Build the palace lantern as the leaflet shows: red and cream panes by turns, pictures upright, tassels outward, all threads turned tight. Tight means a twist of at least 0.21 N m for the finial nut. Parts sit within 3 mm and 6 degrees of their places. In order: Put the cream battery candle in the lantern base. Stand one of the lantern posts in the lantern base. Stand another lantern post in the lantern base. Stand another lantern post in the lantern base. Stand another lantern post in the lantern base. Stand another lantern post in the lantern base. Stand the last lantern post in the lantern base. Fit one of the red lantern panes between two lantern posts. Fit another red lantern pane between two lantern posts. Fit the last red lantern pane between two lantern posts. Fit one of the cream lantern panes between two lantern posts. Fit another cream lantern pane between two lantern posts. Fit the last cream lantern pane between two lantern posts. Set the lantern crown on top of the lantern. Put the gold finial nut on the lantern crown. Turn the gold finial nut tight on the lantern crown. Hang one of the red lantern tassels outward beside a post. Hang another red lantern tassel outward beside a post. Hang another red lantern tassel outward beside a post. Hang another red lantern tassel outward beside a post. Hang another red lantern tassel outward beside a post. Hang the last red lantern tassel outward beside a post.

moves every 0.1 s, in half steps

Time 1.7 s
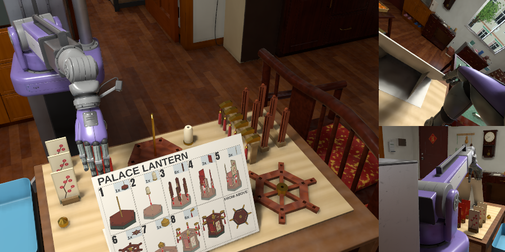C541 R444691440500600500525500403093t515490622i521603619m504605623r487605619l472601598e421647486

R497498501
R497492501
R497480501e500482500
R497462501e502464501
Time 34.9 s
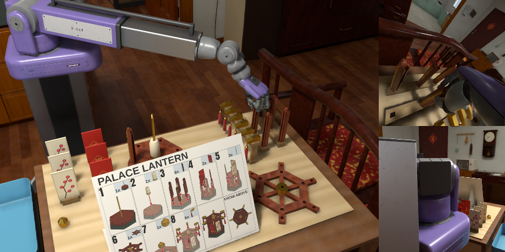C541 R560723535499600499590500457010t516537623i522566622m504558618r492531578l482532570e508671550

Rt500515495
Rm500493496
R498494499
R498478499
R496456498
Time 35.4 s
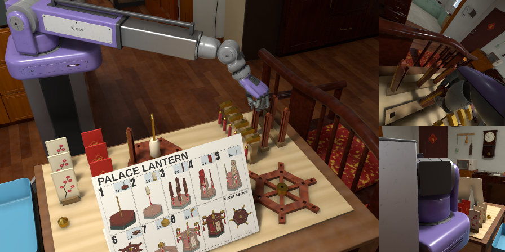C541 R560722534499600500590500457009t516537623i522566622m504557618r492531578l482532570e509669550

R492426498500502500500
R486404493500504500500
R467388481500510500500
R446388469500518500500
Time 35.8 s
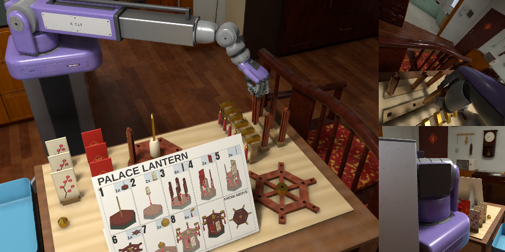C541 R558707533500600500589500455009t516537623i522566622m504557617r492531578l482532570e506654549

R427398459502526501500
R412410449502530501500
R401426439502534501500
R396440434500538500500
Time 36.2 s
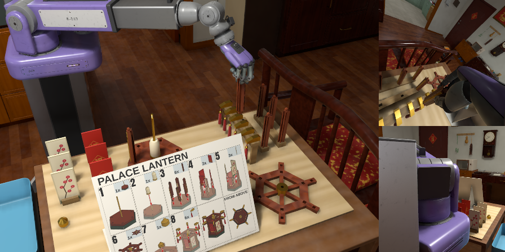C541 R540685523500600501577501437009t516537623i522566622m504557617r492531578l482532570e492638545

R394450431500540500500
R391458432502540501500
R388466428502542501500
R387472427502544501500
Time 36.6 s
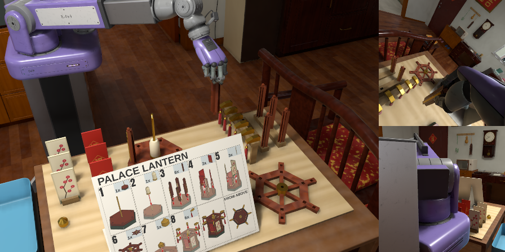C541 R518677508501600502556501417009t516537623i522566622m504557617r492531578l482532570e476631538

R388476425502546501500
R386480424501546503500
R388482425501546503500
R388486425500546500500
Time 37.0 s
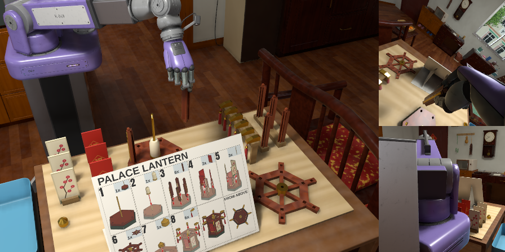C541 R495672493502600503527503404009t516537623i522566622m504557617r492531578l482532570e462627530

R387488423500548500500
R388490421500548500500
R388492421502550501500
R388494421502550501500
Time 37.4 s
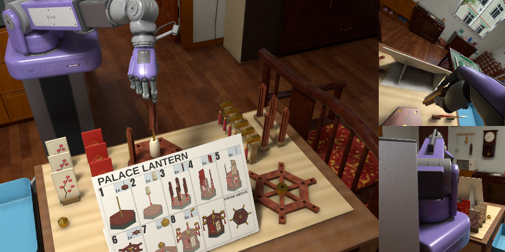C541 R473670477504600503493504400009t516537623i522566622m504557617r492531578l482532570e449626519

R388496421500552500500
R387496418499552502500
R388498419500552500500
R391498418500552500500
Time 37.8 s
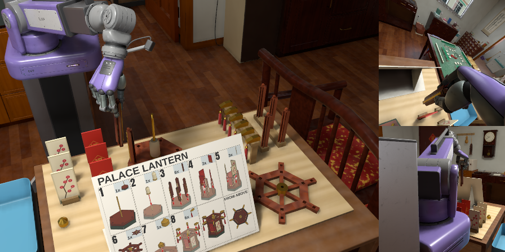C541 R450670461506600502459505409009t516537623i522566622m504557617r492531578l482532570e439625504

R391500418500554500500
R391500418500556500500
R389500417500556500500
R392498416498556499500
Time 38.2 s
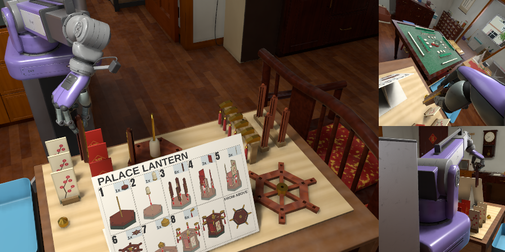C541 R429670444508600500428506431009t516537623i522566622m504557617r492531578l482532570e429624486

R390498416498556499500
R392496416497556501500
R393496415499558502500
R396494418498556499500
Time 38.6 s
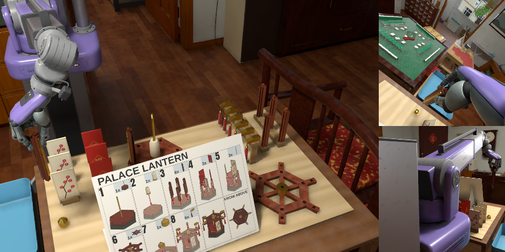C541 R410669429508600497409506460009t516537623i522566622m504556617r492531578l482532570e417623464

R398490422498554499500
R405486430498548499500
R427486445499536502500
R449488463499524502500
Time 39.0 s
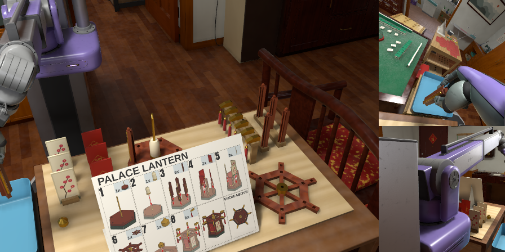C541 R390667413508600494400507495009t516537623i522566622m504556617r492531578l482532570e405621443

R476492486
R490496497498504499500
hold
R499498502
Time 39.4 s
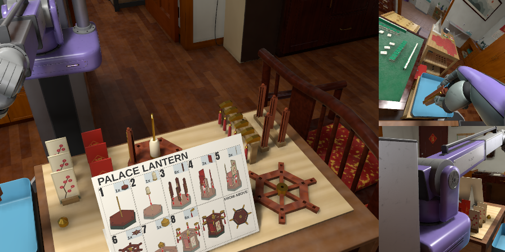C541 R386666410507599492400507503009t516537623i522566622m504556617r492531578l482532570e403620440

hold
B498504501
B495511502
B492519503
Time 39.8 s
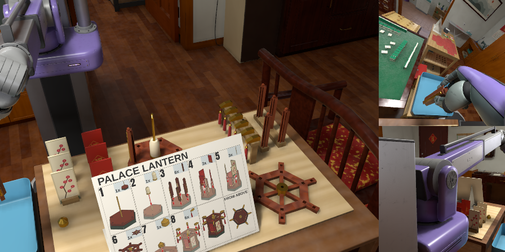C541 R388666412507599492400507503009t516537623i522566622m504556617r492531578l482532570e405620442

B488526505
B485534507
B482541508
B479547508
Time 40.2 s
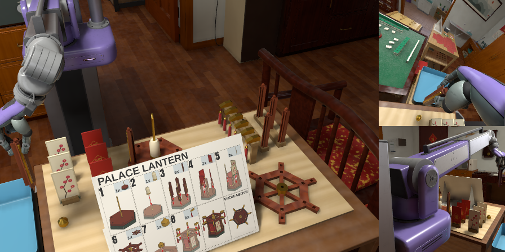C541 R405666422507599493400507501009t516537623i522566622m504556617r492531578l482532570e420620452

B477551509
B474556510
B473559511
B472561512
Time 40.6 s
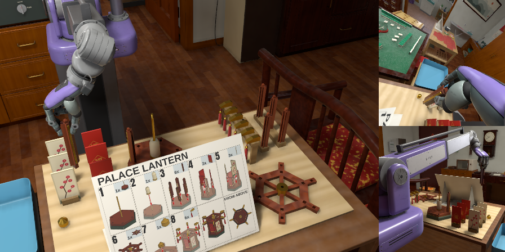C541 R430666440507599493400507498009t516537623i522566622m504556617r492531578l482532570e443620469

B472562512
B472561511
B473561511
B474558511
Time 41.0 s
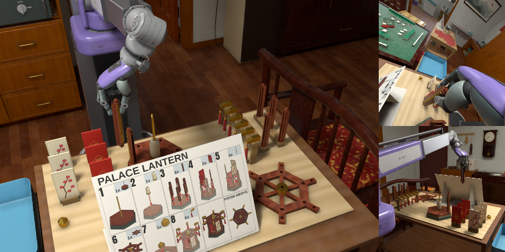C541 R457666461507599493400507494009t516537623i522566622m504556617r492531578l482532570e469620490

B475554511
B477551510
B479546508
B482540507
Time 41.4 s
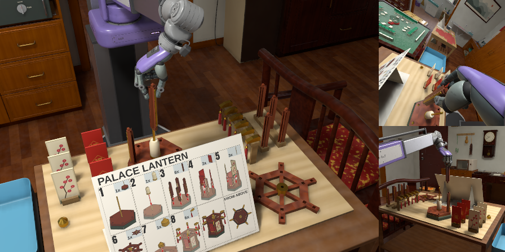C541 R478666477507599493401507492009t516537623i522566622m504556617r492531578l482532570e490620508

B485532506
B489525505
B493517503
B496509502
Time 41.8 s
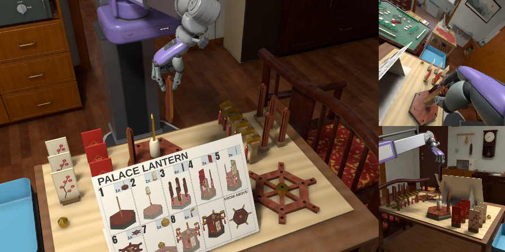C541 R488666485508599493401507491009t516537623i522566622m504556617r492531578l482532570e501620517

hold
hold
hold
hold
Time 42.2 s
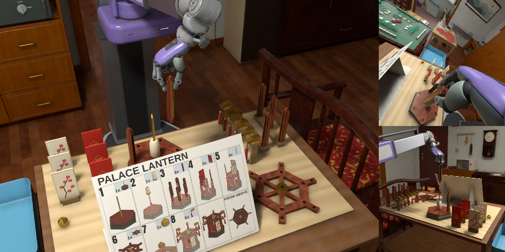C541 R488666485508599493401507490009t516537623i522566622m504556617r492531578l482532570e501620518

hold
hold
E497498
E479486
E449466
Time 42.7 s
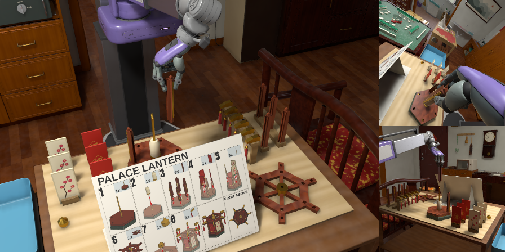C541 R488666486508599493401507490009t516537623i522566622m504556617r492531578l482532570e501620518

E418445
E400433
E404435
E428451
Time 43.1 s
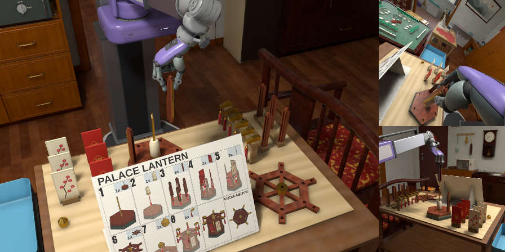C541 R488666485508599493401507490009t516537623i522566622m504556617r492531578l482532570e501620518

hold
hold
hold
hold
hold
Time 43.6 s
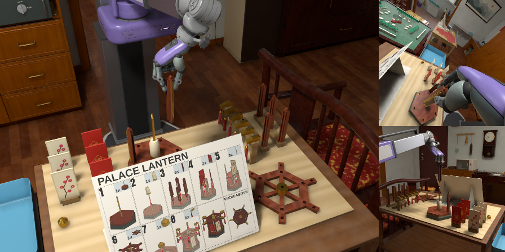C541 R488666485508599493401507490009t516537623i522566622m504556617r492531578l482532570e501620518

hold
R498500502
R498516502
R498536502
R496564504
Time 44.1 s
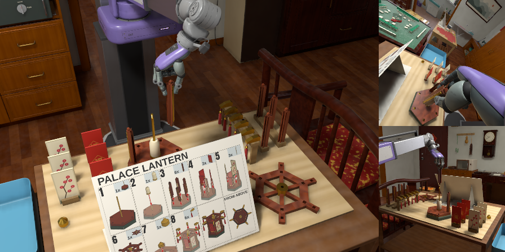C541 R488672486508599493401507491009t516537623i522566622m504556617r492531578l482532570e501624518

R496588504
R496606504
R496612502
R496608502
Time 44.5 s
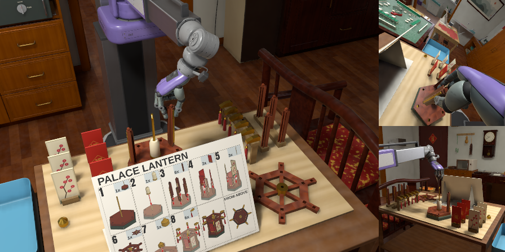C541 R488694486508599493401507491009t516537623i522566622m504556617r492531578l482532570e501642519

R496592502
R498574504
R498560504
R498544502
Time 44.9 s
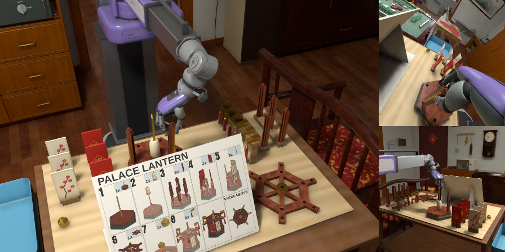C541 R487708486508599493401507490009t516537623i522566622m504556617r492531578l482532570e501657519

R498530502
R498514502
R498502502
hold
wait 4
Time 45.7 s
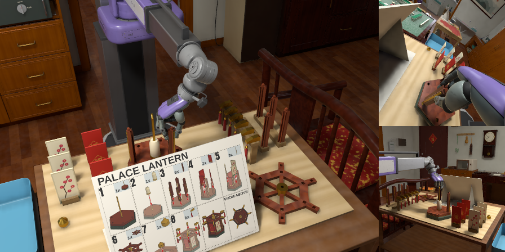C541 R487712486508599493401507490009t516537623i522566622m504556617r492531578l482532570e501660519

hold
R500498502
R498500502500496496500
R498504502
R498508502
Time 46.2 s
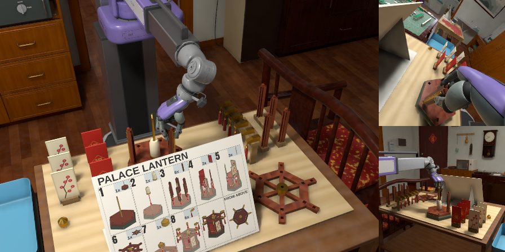C541 R487713486509599494401509489009t516537623i522566622m504556617r492531578l482532570e500660519

R498510502500498500500
R498510500
R498508500
R498510502
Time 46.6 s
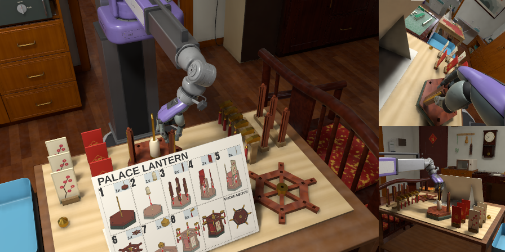C541 R488716486509599494401509488009t516537623i522566622m504556617r492531578l482532570e500663519

R498510502
R498506502
R498502502
R498500502
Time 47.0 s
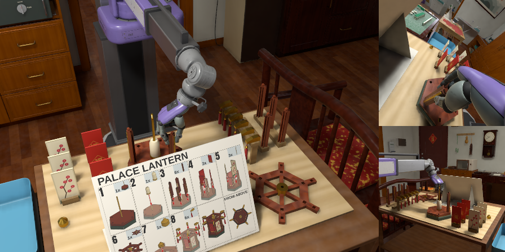C541 R488717486509599494401509488009t516537623i522566622m504556617r492531578l482532570e500664519

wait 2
Rt499505498i500495499m500496498
R498496502t500501500i500499500m500499500
Rt500499500i500501500m500501500
hold
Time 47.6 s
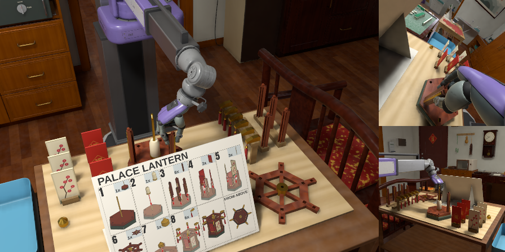C541 R487717486509599494401509488012t516535624i522566623m504557617r492531578l482532570e500664519

Rt500500499i500502500m500502500
R498494502
R498480502t500496499i500504500m500504500
R498460502t500491499i500508500m500512503
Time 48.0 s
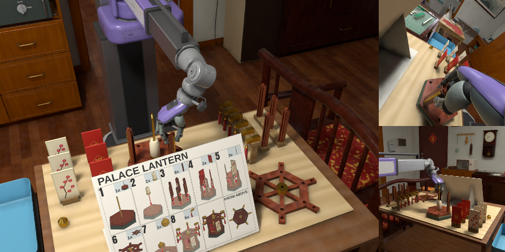C541 R487716486509599494401509488014t516534623i522569623m504559617r492531578l482532570e500663519

R498442502t499486499i501511500m501517504
R502432502m502515504
R514440507502496500500i501504500m502509503
R531448512502488500500t500498500i501500500
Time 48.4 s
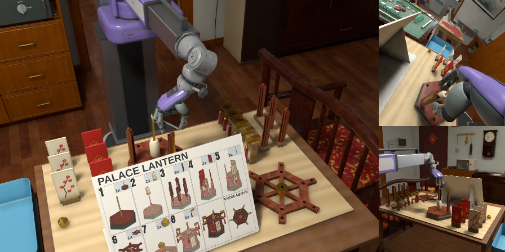C541 R489704486509599494401509487041t515521622i523579623m506576622r492531578l482532570e501652520

R560454524504474502500i500498500m501500501
R588454534504464504500i500497500
R611462544506458506500m500498500
R619470547506454506500i500497500m500497500
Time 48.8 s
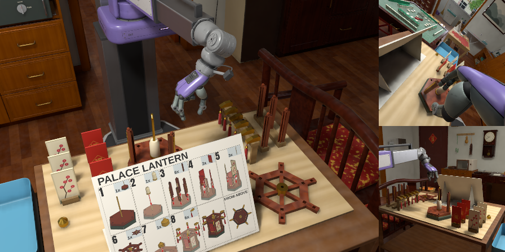C541 R502696492508600498405507469041t515521622i523577623m506576623r492531578l482532570e514645528

R623480547506452506500m500498500
R623492547506452504500i500498500
R621504547504452506500
R621512547504452506500
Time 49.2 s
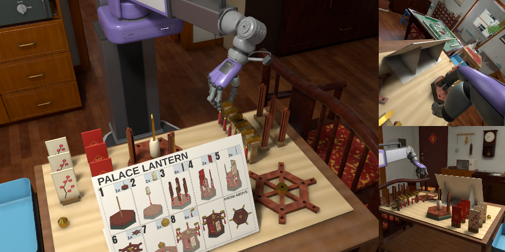C541 R531693502501600504423504436038t515521622i523574623m506574623r492531578l482532570e534644541

R621524549504452506500
R617532547502454506500
R607540542502458506500
R592542537500464504500
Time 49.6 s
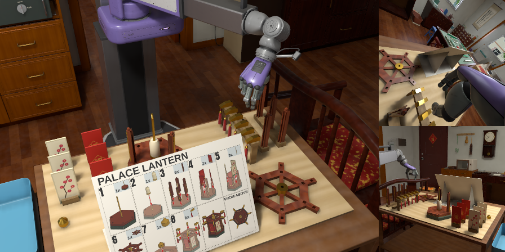C541 R555700512493600505448501415038t515521622i523574623m506574623r492531578l482532570e551650552

R570544529500472502500
R551540522500478502500
R527534512500488500500
R510526505
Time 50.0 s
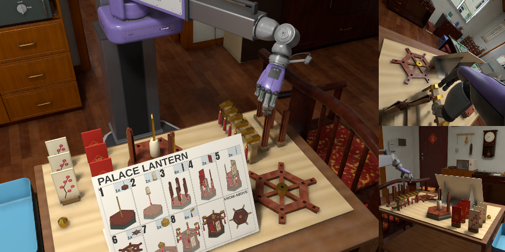C541 R567708516490599504462500407038t515521622i523574623m506574623r492531578l482532570e560658558

R500516502
hold
hold
R496498500500498500500
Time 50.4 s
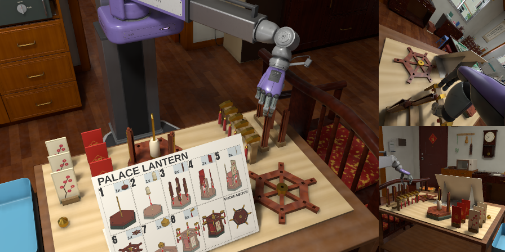C541 R567711516491599504462500407038t515521622i523574623m506574623r492531578l482532570e560660558

hold
R496498502500500500500
R498500502
R498512502
R498528500
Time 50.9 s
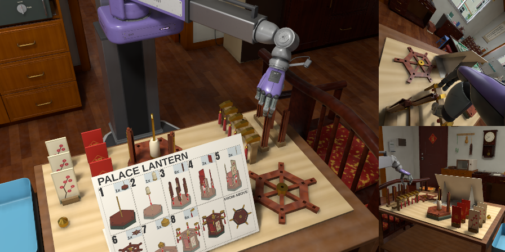C541 R567711516491599504463500407038t515521622i523574623m506574623r492531578l482532570e560661558

R496540502500498500500
R496544502
R498540502
R498530500
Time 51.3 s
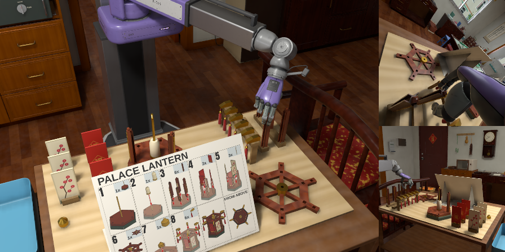C541 R567721516490599504464500407038t515521622i523574623m506574623r492531578l482532570e559669558

R498516500
hold
R498498502
hold
Rt501506500i498497500m498496500
Rt501511500i499497500m498497501
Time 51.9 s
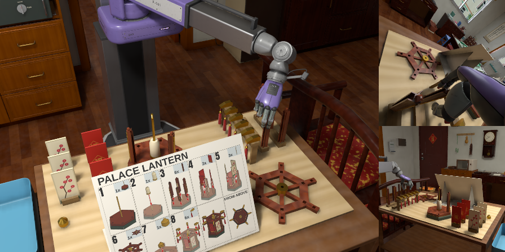C541 R567723516490599504464500407037t515522622i523574623m506574623r492531578l482532570e559671558

Ri500492499m498492498
Rt501511500i500492499m499492498
Rt501511499i500492499m500492498
Rt501511498i499492498m500493497
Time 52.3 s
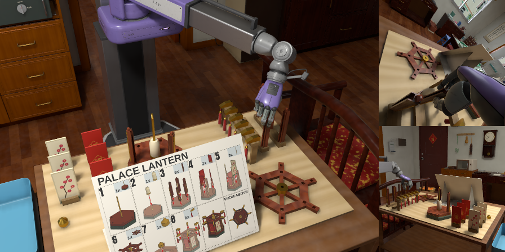C541 R567723516490599504464500407015t517535622i522565622m504565621r492531578l482532570e559671558

Rt502512497i499492498m500493497
Rt501515496i499493498
Rt501515495i499493498
Rt500515495i500493498
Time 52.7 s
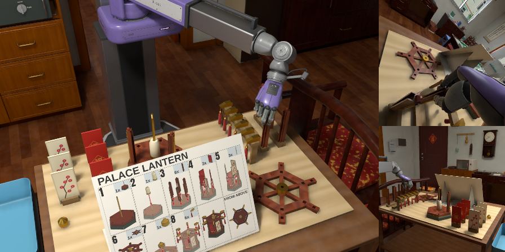C541 R567723516490599504464500407009t517538622i522560621m503565621r492531578l482532570e559671558

Rt499515495
hold
hold
R496478500
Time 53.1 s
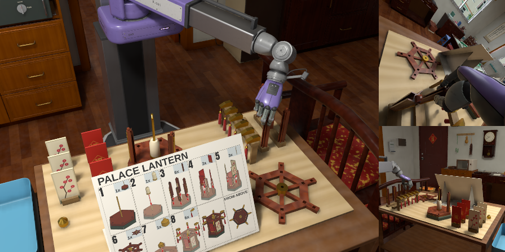C541 R567723516490599504464500407009t517539623i523560621m503565621r492531578l482532570e559671558

R496458500
R494444498500494498500
R493440491504484496500
R481422481509466491500
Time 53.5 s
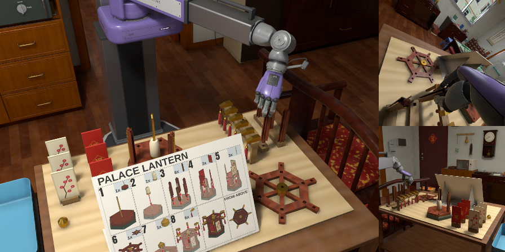C541 R567712515492600505471503404009t517539623i523560621m503565621r492531578l482532570e557662557

R468408470511448487500
R449404460515432485500
R437412455515424489500
R421428450512418497500
